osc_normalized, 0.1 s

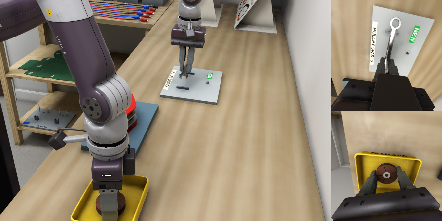R 491 -269 17, -1 0 -100, -38 92 0, 53. L 483 273 69, -1 0 -100, 99 11 -1, 13. Base. Camera 725 -704 517, -25 82 -52, 95 32 4

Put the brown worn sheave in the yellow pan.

[0.000, -0.002, -0.001, 0.000, 0.000, 0.000, -0.45, -0.005, -0.003, -0.038, 0.000, 0.000, 0.000, 1.00, 0.000, 0.000, 0.000]
